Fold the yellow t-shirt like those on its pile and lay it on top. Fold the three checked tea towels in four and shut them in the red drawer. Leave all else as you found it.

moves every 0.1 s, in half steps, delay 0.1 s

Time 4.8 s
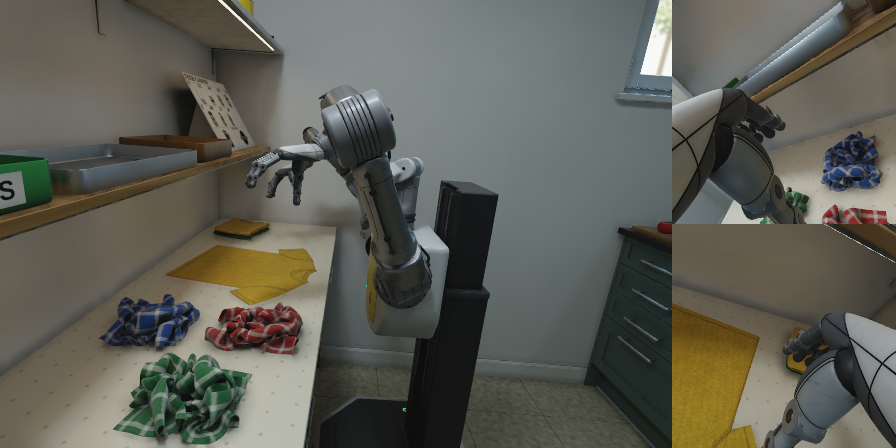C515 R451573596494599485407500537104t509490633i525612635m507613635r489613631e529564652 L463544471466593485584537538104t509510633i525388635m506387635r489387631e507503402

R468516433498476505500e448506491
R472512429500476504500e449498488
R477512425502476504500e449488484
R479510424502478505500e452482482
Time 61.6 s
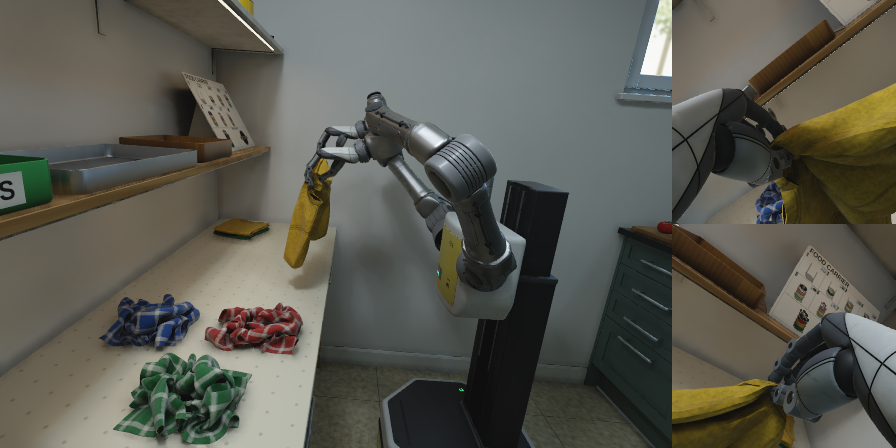C515 R488530578454588510414453518000t518547633i527562635m508556638r489552631e553527648 L486545512456590504590544492000t521438628i525422635m506442638r489439631e559518425

R550502499t504532482 L548506498501500502500t501481488
R565508497t504532482 L561512499499500503500t501481488
R566516496t504532482e531484510 L564520500499502503500t501481488
R556520498t504532482e534484511 L556528498499502503500t501481488
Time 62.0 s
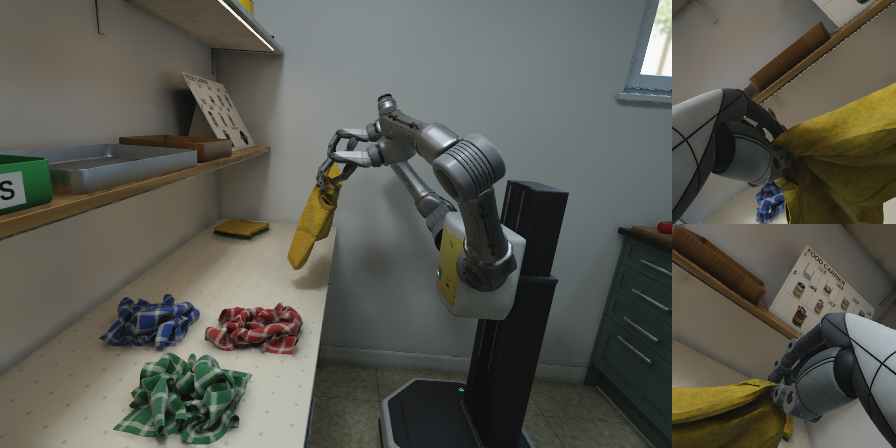C515 R499532577454588510414453518000t518547633i527562635m508556638r489552631e556526650 L496547512455589504589545492000t521438628i525422635m506442638r489439631e562517423

R541526499499502498500t504532482e517494508 L543534498499500503500t501481488
R522532499t504532482 L525538497501500502500t501481488
R502540499500500500500t504532482 L508546499501500502500t501481488
R485550500501500502500t504532482 L499558498499500503500t501481488
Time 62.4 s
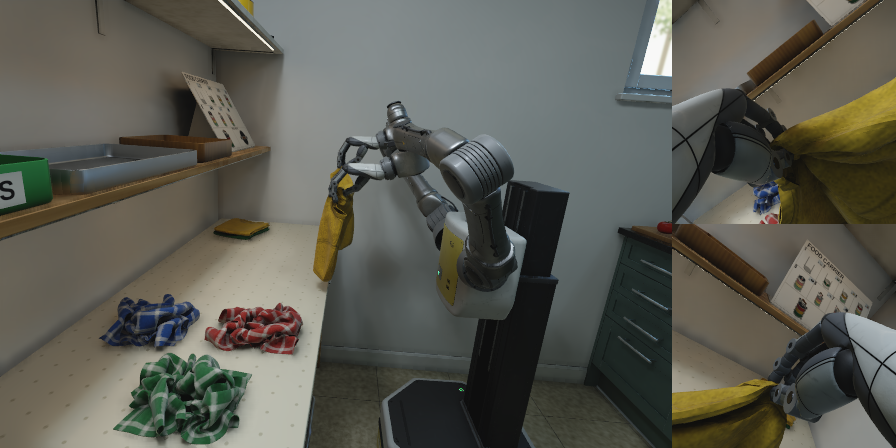C515 R506539577454588510414453519000t518547633i527562635m508556638r489552631e561524652 L504555512453588505588548492000t521438628i525422635m506442638r489439631e564518421

R474556501502500504500t504532482 L493562499499500503500t501481488e482508504
R468556502t504532482 L490558498500500504500t501481488e482508504
R463548501499500503500t504532482 L486548498t501481488e477512502
R461540500t504532482 L481538498500502500500t501481488e478514501
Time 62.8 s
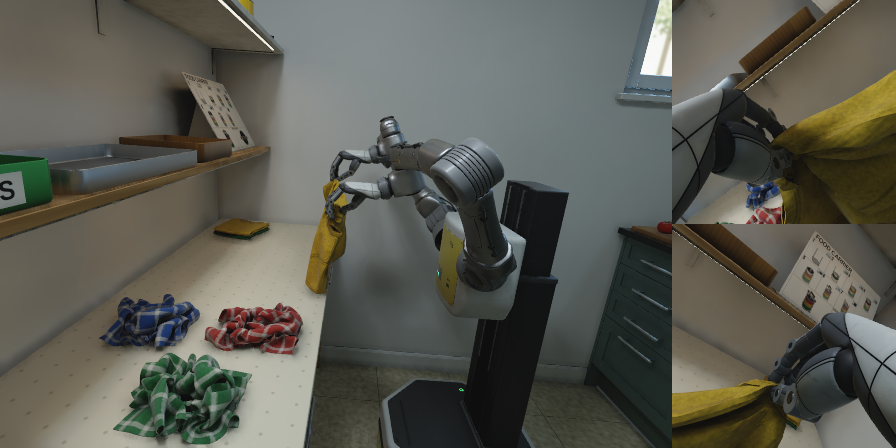C515 R500551578452587511415451518000t518547633i527562635m508556638r489552631e558528653 L502568511450587504586550492000t521438628i525422635m506442638r489439631e561519422

R455532498500500500500t504532482 L475530498t501481488
R453528499t504532482 L469526499499502498500t501481488
R450526501499498498500t504532482 L460522499t501481488
R445524501t504532482 L455520498500504500500t501481488
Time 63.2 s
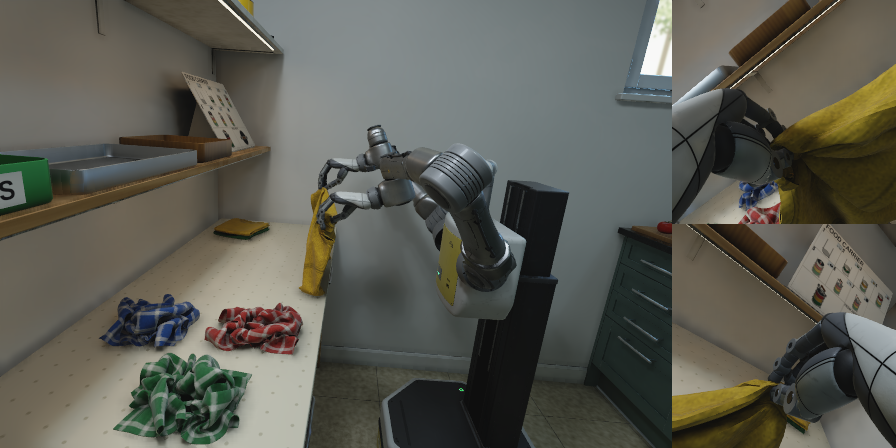C515 R489558578452587510415451518000t518547633i527562635m508556638r489552631e553532653 L495575511451587505587549491000t521438628i525422635m506442638r489439631e556522422

R443524500500498500500t504532482 L453518499t501481488
R443522500500498500500t504532482 L451518498500502500500t501481488
R441520501t504532482 L446516498502502499500t501481488e478516505
R439522501498498501500t504532482 L445516499502502499500t501481488
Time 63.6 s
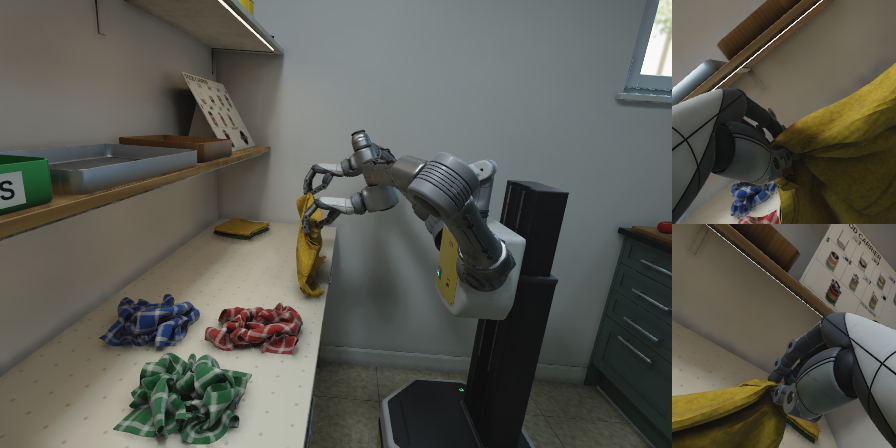C515 R476563578453588510414452517000t518547633i527562635m508556638r489552631e548537652 L484579511452588505587548489000t521438628i525422635m506442638r489439631e551527422

R440522499t504532482 L445516499500502500500t501481488
R441522501500498500500t504532482 L446516498500502500500t501481488
R443524500t504532482 L449518499500504500500t501481488
R445524501t504532482 L453520499t501481488
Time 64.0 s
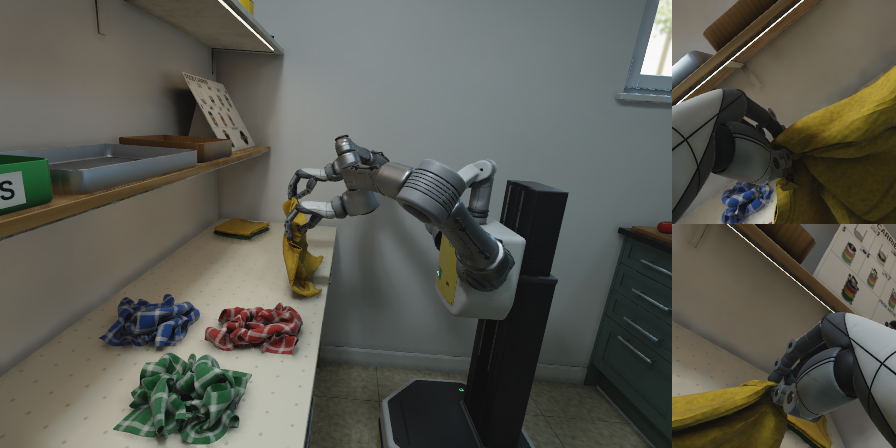C515 R463569578454588509413453516000t518547633i527562635m508556638r489552631e543541650 L471583511454588506588547488000t521438628i525422635m506442638r489439631e546530424

R458520499498498501500t504532482 L464514499t501481488
R480508500t504532482 Lt501481488
Rt504532482 L500498500t501481488
Rt504532482 Lt501481488
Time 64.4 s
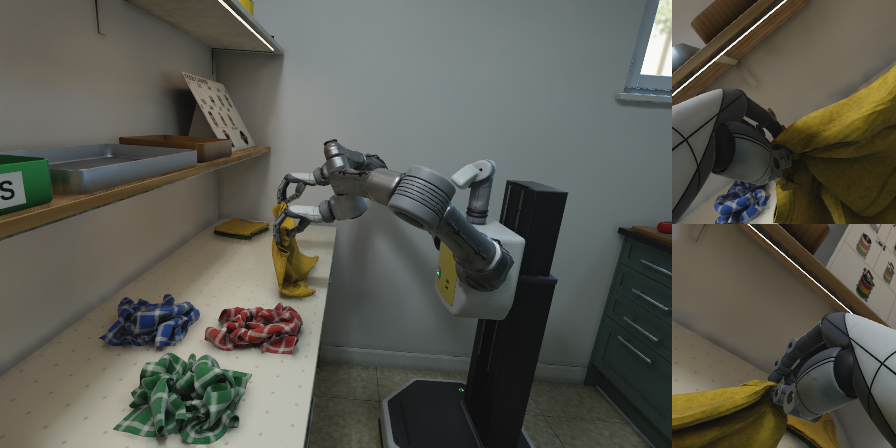C515 R455573578454589508413454516000t518547633i527562635m508556638r489552631e539545649 L465586511454588506587547487000t521438628i525422635m506442638r489439631e543533425

Rt504532482 Lt501481488
R496502500t504532482 L497502499t501481488
R478516499499500498500t504532482 L480510500501502497500t501481488
R458528499500498496500t504532482 L465520501499502494500t501481488
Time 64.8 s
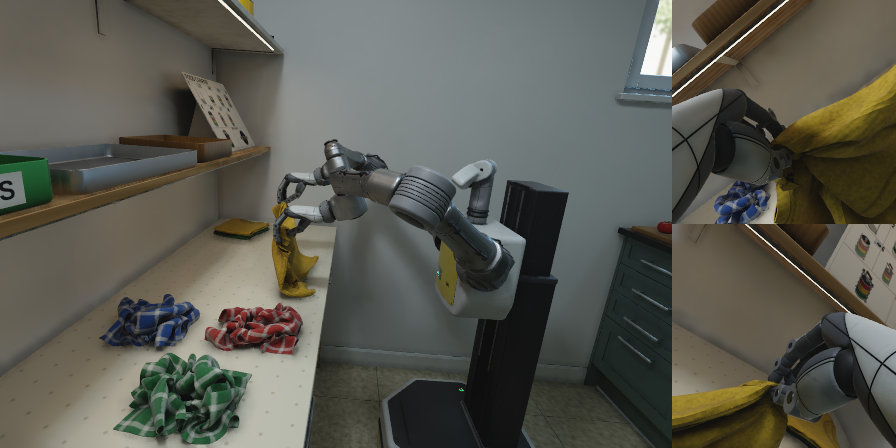C515 R454573577454588508413453516000t518547633i527562635m508556638r489552631e539545649 L464587511453588507587547487000t521438628i525422635m506442638r489439631e543533425

R449534499500498496500t504532482 L458526499499502494500t501481488
R450534501500498496500t504532482 L460526499499502494500t501481488e479514516
R452534502498496496500t504532482 L462524498499502494500t501481488
R454534501498496496500t504532482 L462524500499502494500t501481488
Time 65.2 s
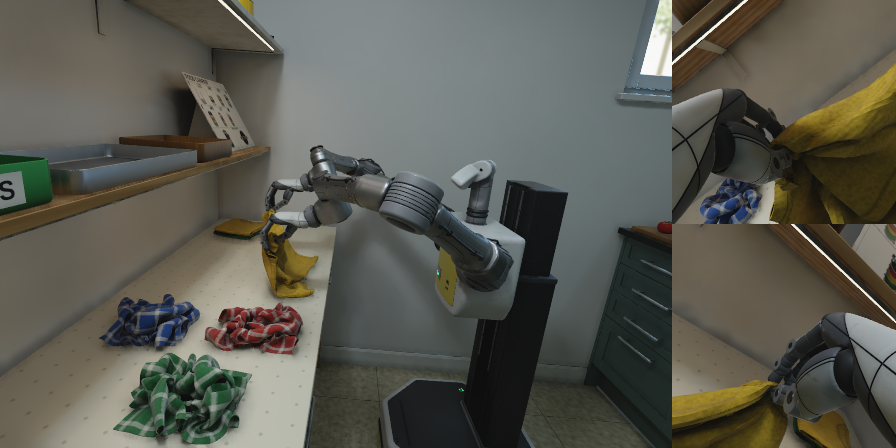C515 R443581577458590507411457514000t518547633i527562635m508556638r489552631e534549646 L455593510459591506590542486000t521438628i525422635m506442637r489439631e538536427

R453536499498498496500t504532482 L460528499499502494500t501481488
R453538499498498496500t504532482 L459528497500502496500t501481488
R453540499500498496500t504532482 L462526498500502496500t501481488
R453538499498496496500t504532482 L462526500498500495500t501481488
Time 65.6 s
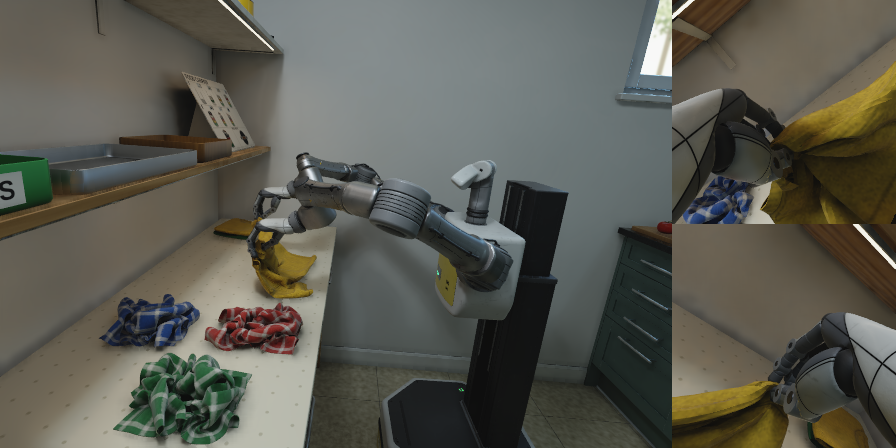C515 R433590577462592505409461513000t518547633i527562635m508556638r489552631e530555642 L446599510464593506592537484000t521438628i525422635m506442637r489439631e534540430

R453538499498496496500t504532482 L462526500498500495500t501481488
R452538502498498496500t504532482 L461528500499502494500t501481488
R453538499498498496500t504532482 L462526500499502494500t501481488
R453538499498498496500t504532482 L462526498499502494500t501481488
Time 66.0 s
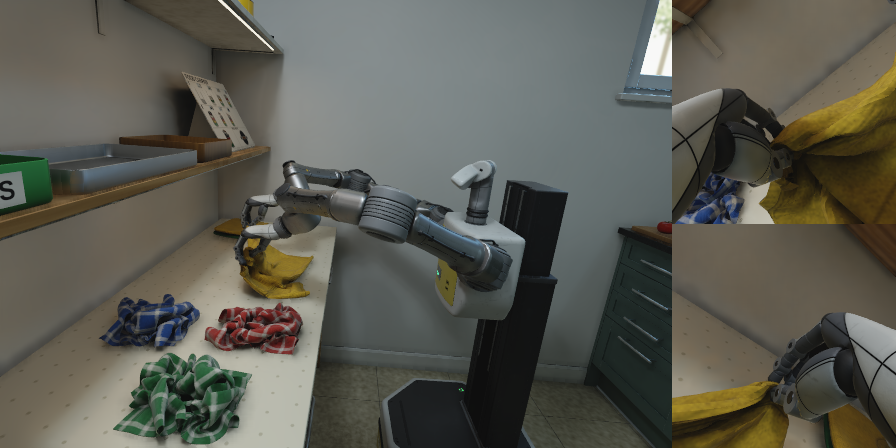C515 R422599577465594504407465511000t518547633i527561635m508556638r489552631e525561637 L438606510469595505593532483000t521438628i525422635m506442637r489439631e529545434

R454536501500498496500t504532482 L462524500499502494500t501481488
R456538500500498496500t504532482 L462526498499500492500t501481488
R455538498498498496500t504532482 L461526500500500491500t501481488
R453538499498498495500t504532482 L461526500500500491500t501481488
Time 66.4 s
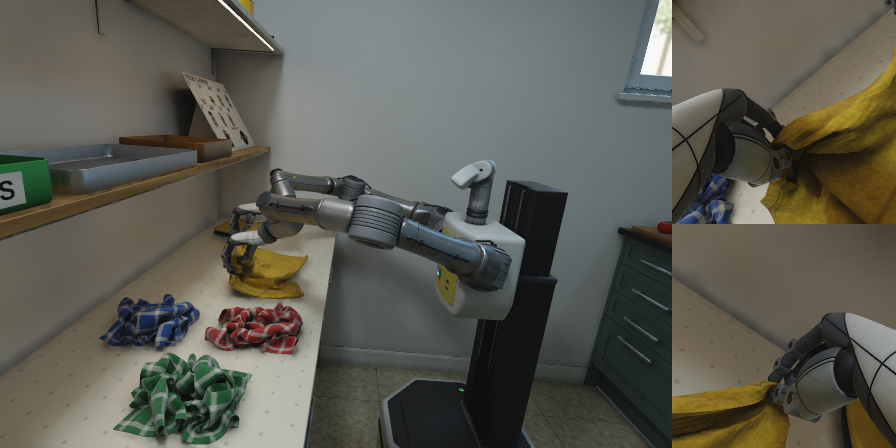C515 R412607577470595503405469510000t518547633i527561635m508556638r489552631e520567631 L429612510475597504595525483000t521438628i525422635m505442637r489439631e523550438

R453540499499498494500t504532482 L462526498499500492500t501481488
R455538498500498496500t504532482 L464526499499500492500t501481488
R462534498499498498500t504532482 L467522500499500492500t501481488
R469528499499498498500t504532482 L471518500499500494500t501481488
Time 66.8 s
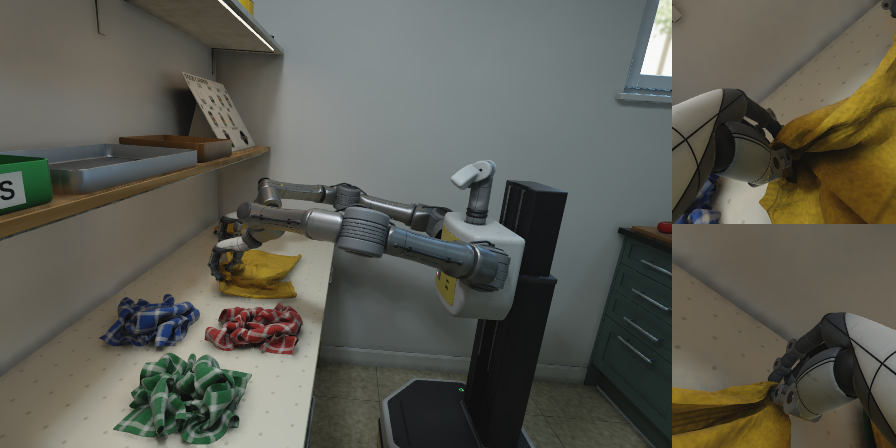C515 R402616577475597502404474508000t518547633i527561635m508556638r489552631e515574621 L420618510483598503597518482000t521438628i525422635m505442637r489439631e518558444

R476520500499498498500t504532482 L480514500498500496500t501481488
R484512499t504532482 L489508501499500498500t501481488
R496504500t504532482 L496502500t501481488
R502500499t504532482 Lt501481488
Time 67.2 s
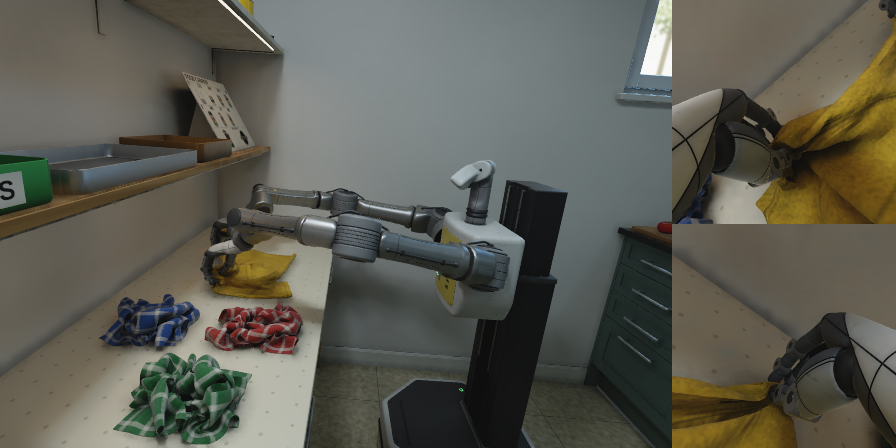C515 R396621576476597502403476507000t518547633i527561635m508556638r489552631e512578613 L416621510486599502597514482000t521438628i525422635m505442637r489439631e515562448

Rt504532482 Lt501481488
Rt504532482 Lt501481488
Rt504532482 Lt501481488
R503500501499500498500t503530484i495483492m497485491r500501501 L502498499499500498500t501484489i498518495m500516492r500499500
R499500503500500496500t500513493i496494497m498498496r500510502 L497500499499500494500t497502499i499511498m501502496r500491501
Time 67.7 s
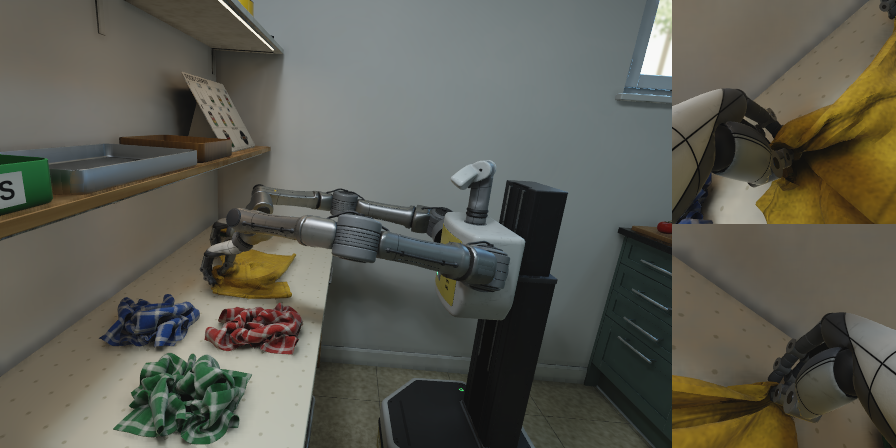C515 R396621576476597502403476507000t518547633i527561635m508556638r489552631e512578613 L416621509486599502597514482000t521438628i525422635m505442637r489439631e515563449

R496502502500500491500t497488501i499509500m498514498r500523502 L493502499499500492500t494530505i499500500m501489497r500483500
R496504502500500491500t496476502i499516501m499523500r500523500 L489504496499500492500t493539507i500494501m501477499r500480500
R496504502499500492500t495473503i500516501m499520499 L491502495499500492500t492545508i500493501m502476500
R496502502499500492500t497484501i499510501m499511499r500507498 L493502499499500492500t495531501m501482499r500492500
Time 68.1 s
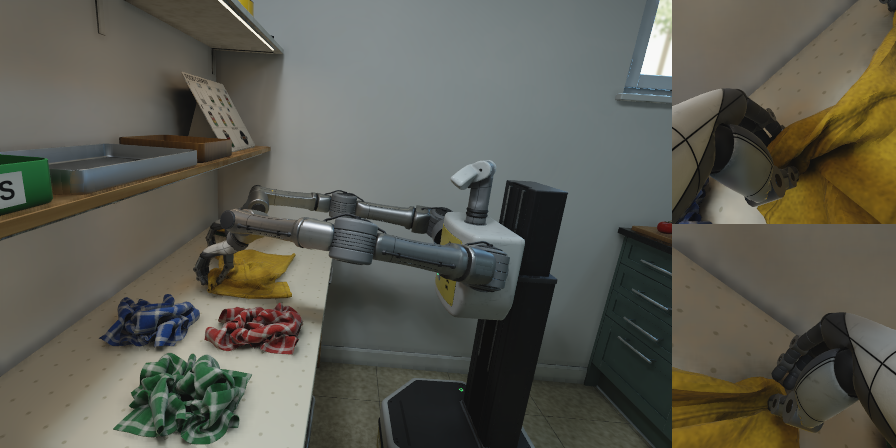C515 R395622577482598501402482507026t515532634i525574635m507574637r489574633e511579607 L414622509492600502598508482028t516467634i525419635m506426636r489421632e513565452

R499502503499500494500t499495500i500502500m499502499r500503499 L495502498499500492500t498511500i500499500m500494500
Lt500501500
Rt500501500 Lm500502500
Lt500497500
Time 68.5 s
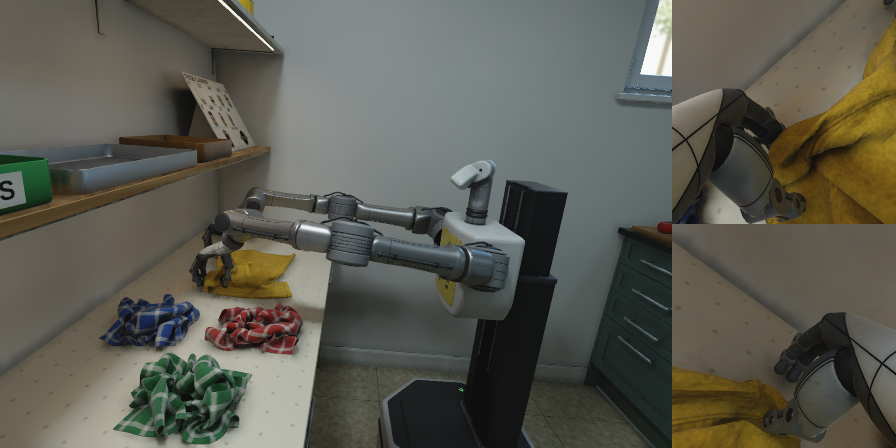C515 R394623577486599501401486507041t514522634i525579636m506579636r488579631e510580599 L413623509497600501598503482052t513484634i525416636m506415636r489416632e512568455

Lm500501500
R506498499
hold
hold
hold
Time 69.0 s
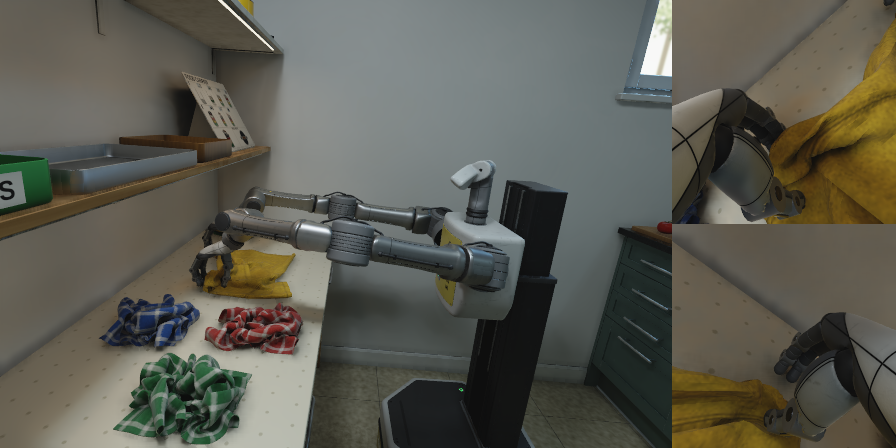C515 R394623577486599501401486507040t514523634i525579636m506579636r488579631e510580599 L413623509497600501598503482050t513482634i525416636m506416635r489416632e512568455

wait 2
R509484500501500502500t500499500i500501500r500501500 L504478500500500504500t500501500i500499500m500499500r500499500
R512466501501500506500t499496500i500504500m500504500r500505500 L506456499501500508500t499504500i500496500m500495500r500496500
R517448503500500509500t499493500i500508500m500507500r500508500 L511436499502500510500t499505500i500495500r500495500
R520442506501500511500t499491500i500509500m500509500r500509500 L514426498501500513500
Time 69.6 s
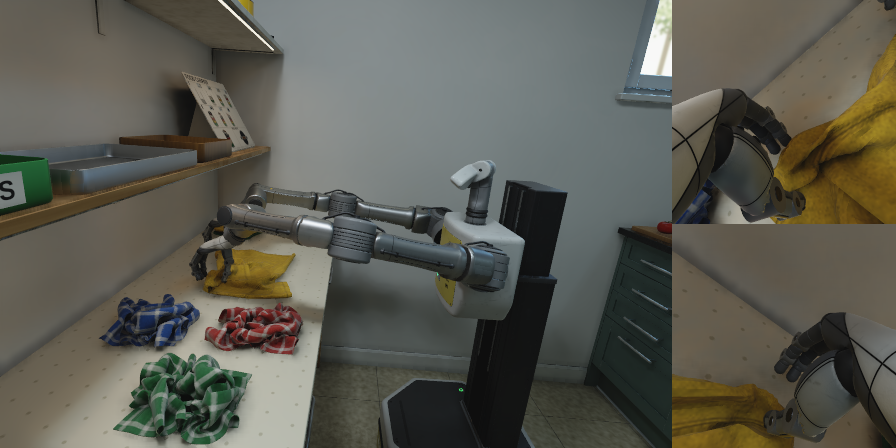C515 R394619577483598501402483507044t514521634i525581636m506581636r488582631e510578603 L413617508493600501598507482054t513484634i525414636m506413635r489413632e513565453

R525440506501498508500 L519428494501502511500e516462482
R531442510499494503500 L526436490501506506500e517466479
R543444518498490496500 L540444482500508500500
R554450528500486491500 L553448476501510497500
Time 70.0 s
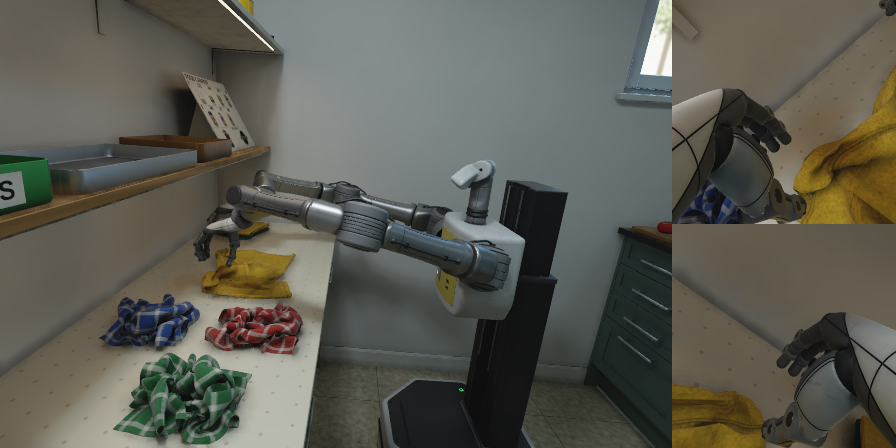C515 R400606579478598501403478504059t512513634i525589636m506589636r488589631e513572614 L418602507486599502597514480059t512487634i525412636m506412635r489411632e517555448

R567452536500486491500 L567452469500510496500
R576454540499486489500 L577458463498510496500
R584456545499486489500 L583460460498510496500
R587460546499486489500 L586464461499510494500
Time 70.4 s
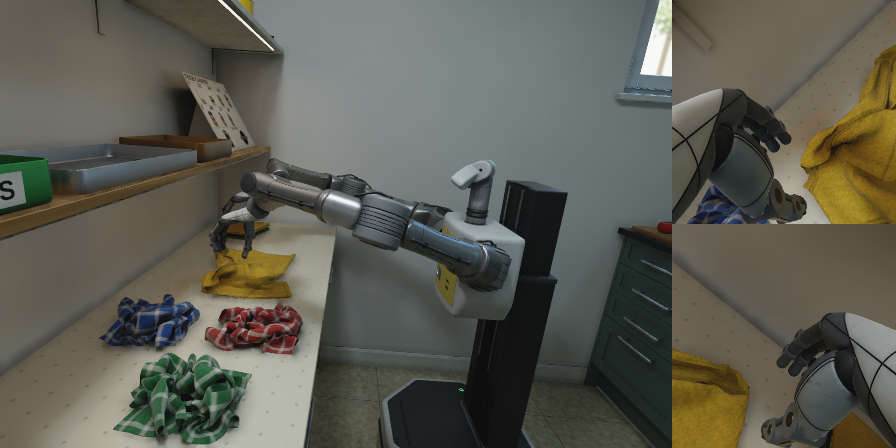C515 R414596587484599500401484494060t512513634i525589636m506589636r488589631e520567631 L432593500488599502595513473059t512487634i525412636m506412635r489411632e526549435

R586464544499486487500 L582468463499510494500
R583464541499486487500 L577472463499510494500
R581466538499486489500 L571474468499510494500
R581468533500486491500 L566474472499512492500
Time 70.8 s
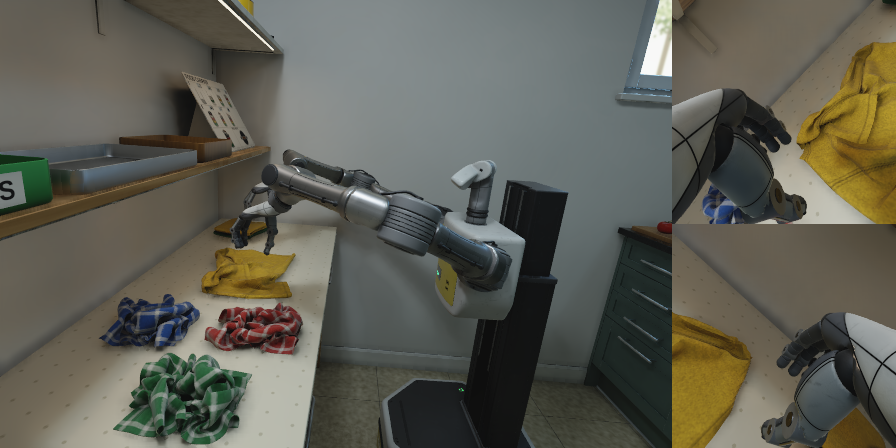C515 R432589596490600499402490484060t512513634i525589636m506589636r488589631e530563647 L449586492490600503593510466059t512487634i525412636m506412635r489411632e537546421

R579470530500486491500 L563476474497512493500e532494470
R579472530502488490500 L561478474497512493500e533494472
R581474529500488491500 L559480475497512493500e530498473
R580476527500488491500 L557482476499512492500e528502474
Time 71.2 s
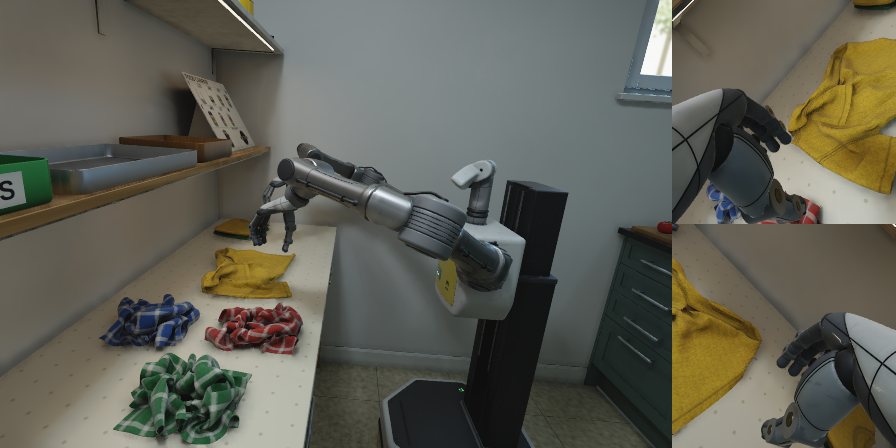C515 R450583603495600500403495475060t512513634i525589636m506589636r488589631e540561659 L462582486495600502590506458059t512487634i525412636m506412635r489411632e546544413

R575480525501488493500 L553486480499510492500
R566482520501490493500 L545490484498510495500
R551488516499492494500 L532492488498508496500
R535492510500494496500 L522496490498504496500
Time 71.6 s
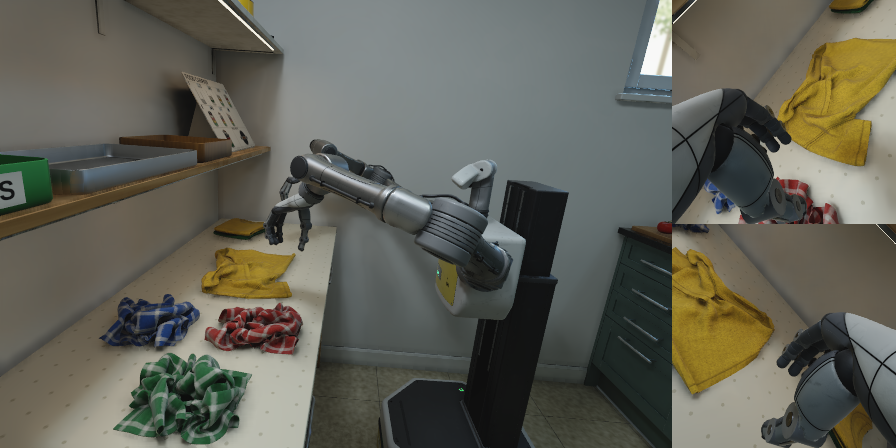C515 R465579608499600500405499468060t512513634i525589636m506589636r488589631e551560667 L473579482498600500587502451059t512487634i525412636m506412635r489411632e553544407

R518494505
L504498500
R502498499
hold
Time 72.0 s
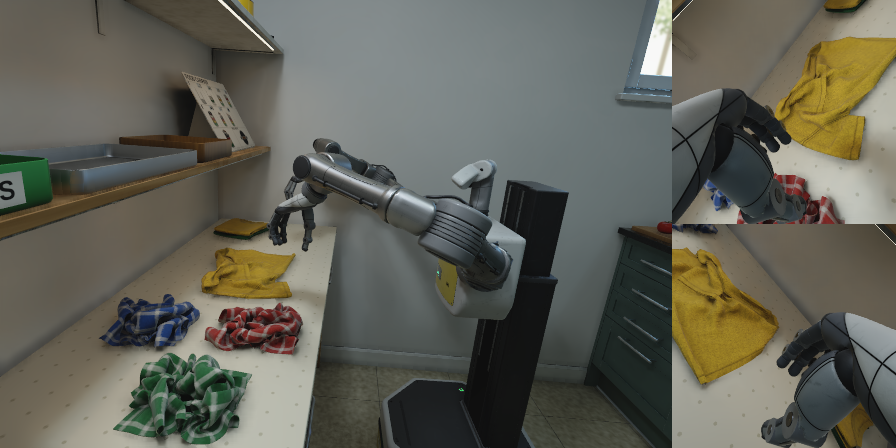C515 R468578609500600500406500466060t512513634i525589636m506589636r488589631e553559669 L475579481499600500587500450059t512487634i525412636m506412635r489411632e554545406

hold
R502494499 L504494498
R502486499e492494497 L502486499e496488502
R502478499e495484498 L502478499e496478502
R503470501e497472497 L503470501500502500500e496470502
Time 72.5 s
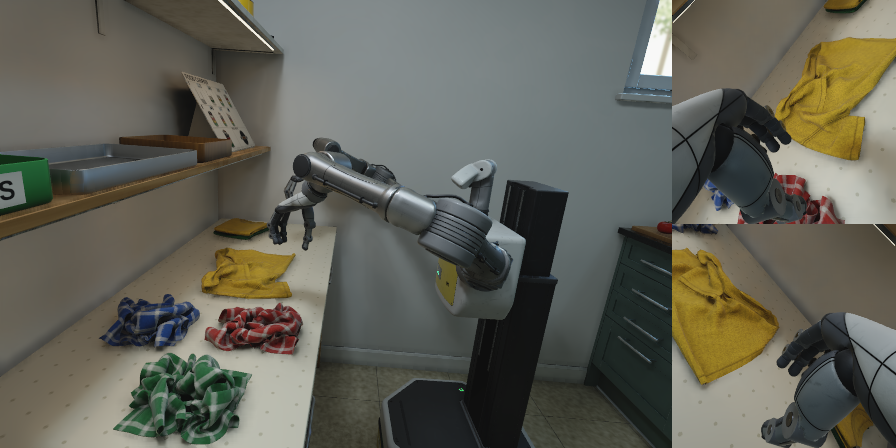C515 R468577609500600500406500466060t512513634i525589636m506589636r488589631e553559669 L475577481500600500587500450059t512487634i525412636m506412635r489411632e554543406

R503462501e497466497 L504464498e496466502
R502454499e494460496 L502454499500500500500e495460502
R502448499e494456496 L502448499e495456504
R502448499e494456496 L503448501e495456504
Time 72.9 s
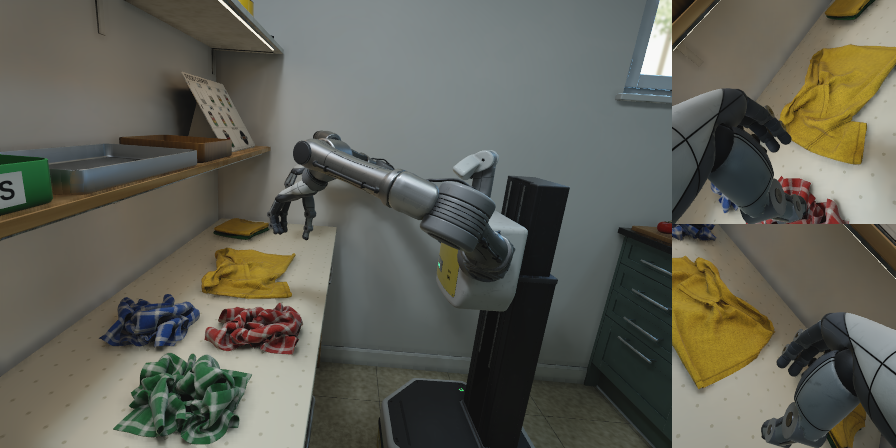C515 R468571609500600500406500466060t512513634i525589636m506589636r488589631e553551669 L475571481500600500586500449059t512487634i525412636m506412635r489411632e554536406

R504452498e494458496 L503452501e495458502
R503452501e495458498 L502454499e495458502
R503454501e497458497 L502454499e496458502
R502456499e497458497 L502456499e496460502
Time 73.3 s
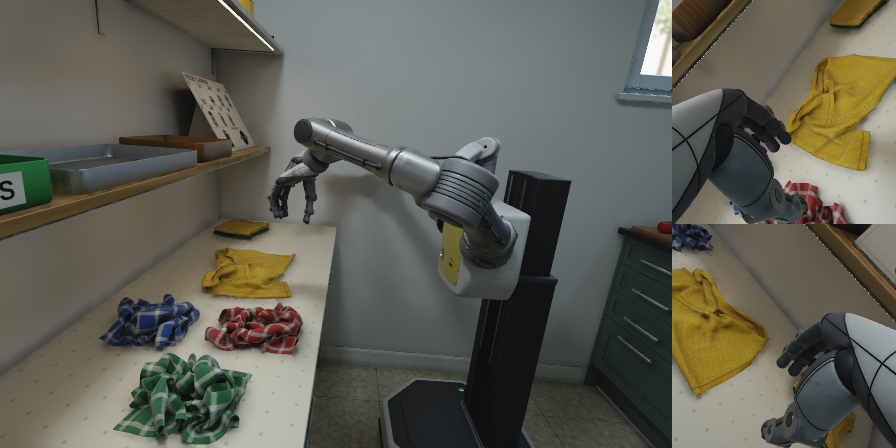C515 R468559609500600500406500466060t512513634i525589636m506589636r488589631e553541668 L475559482500600500586500450059t512487634i525412636m506412635r489411632e554526406

R504460498e497460497 L502458499e496460502
R502458499e495460498 L502458499e496460502
R503454501e494460496 L502456499e496460502
R502456499e494460496 L502456499e496460502
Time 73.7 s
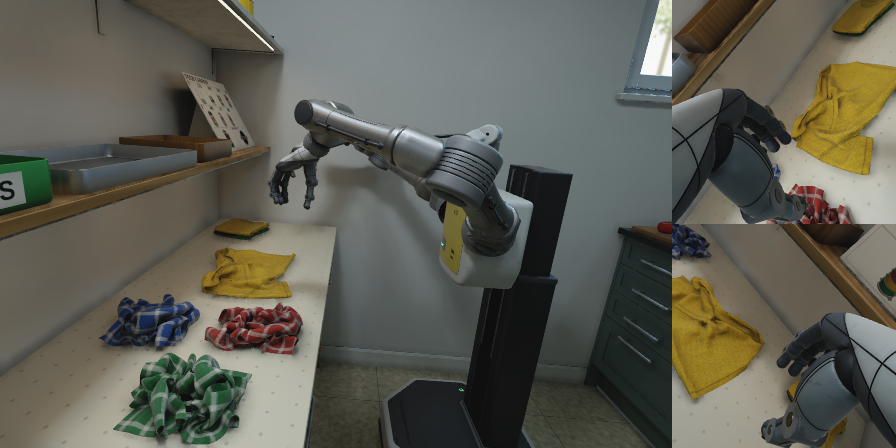C515 R468550609500600500406500466060t512513634i525589636m506589636r488589631e553532668 L475550481500600500586500450059t512487634i525412636m506412635r489411632e554517406

R504458498e495462498 L504458500e496460502
R504456498e495460498 L504458500e496460502
R503458501e497460497 L502458499e495460502
R503456501e497460497 L502456499e495460502
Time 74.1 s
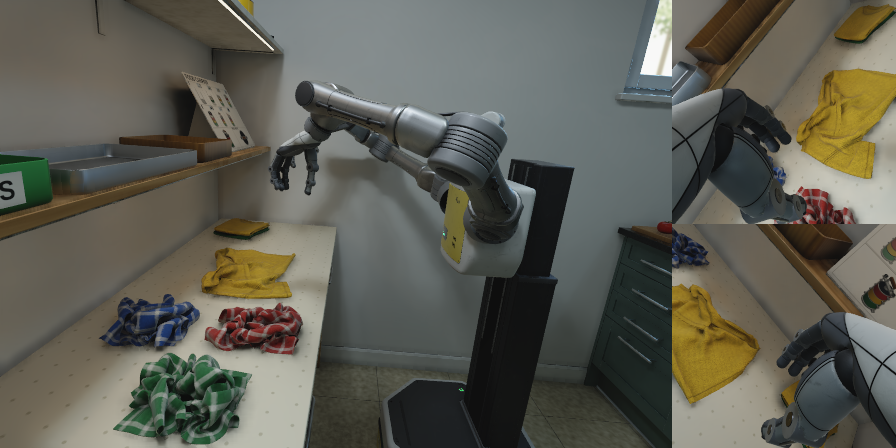C515 R468540609500600500406500466060t512513634i525589636m506589636r488589631e553523668 L475541481500600500586500450059t512487634i525412636m506412635r489411632e554508406

R502458499e495460498 L503458501e495460502
R502458499e495460498 L503458501e495458502
R502454499e494458496 L502452499e495456502
R504452498e496456495 L504452498e496456502
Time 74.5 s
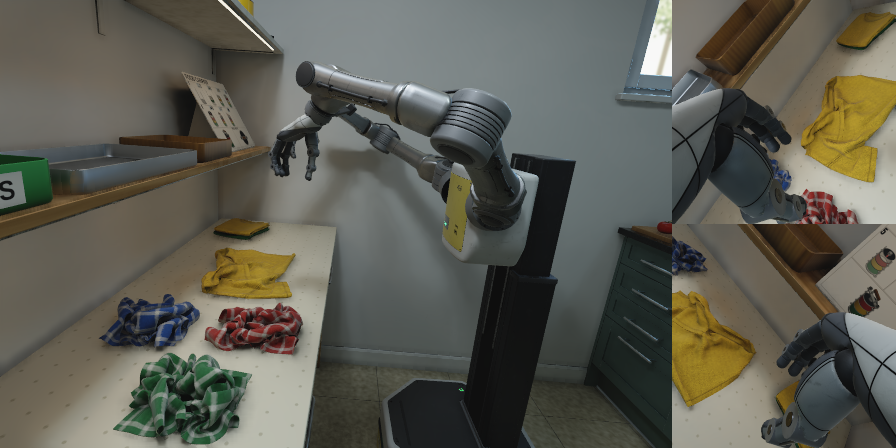C515 R468531609500600500406500466060t512513634i525589636m506589636r488589631e553514669 L475532482500600500586500450059t512487634i525412636m506412635r489411632e554498406

R504454500e497458497 L504456498e496458502
R503456501e497460497 L502456499e495460502
R502456499e494460496 L503456501e495460502
R502458499e494460496 L503458501e495460502
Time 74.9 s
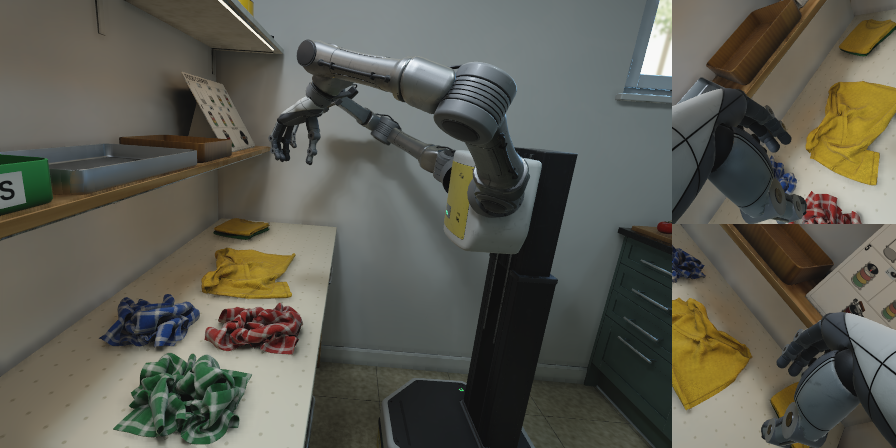C515 R468522609500600500406500466060t512513634i525589636m506589636r488589631e553504669 L475522481500600500586500450059t512487634i525412636m506412635r489411632e554489406

R502458499e495460498 L502458499e495460502
R504456500e495458498 L502456499e495458502
R504456498e495458498 L504456498e496458502
R502462499e495460498 L504462500e496460502
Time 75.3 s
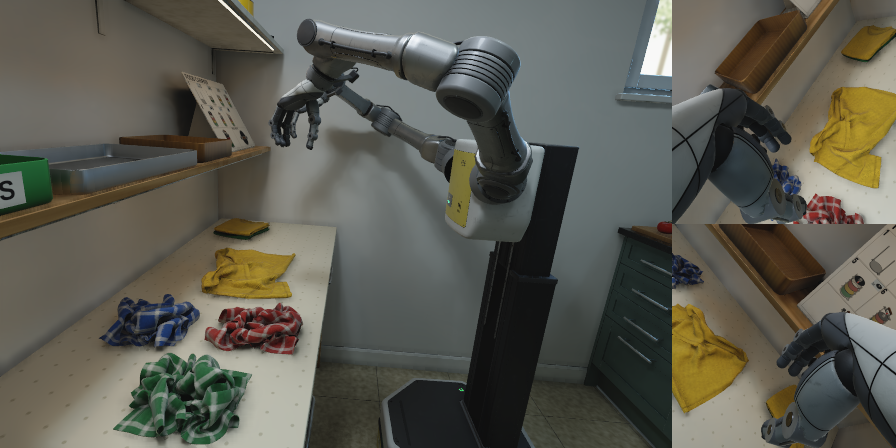C515 R468513609500600500406500466060t512513634i525589636m506589636r488589631e553495669 L475513481500600500586500450059t512487634i525412636m506412635r489411632e554480406

R502470499e496468500 L503472501e496466502
R503480501e496480500 L502482499e495478502
R503488501e495492498 L502488499
Re494498496
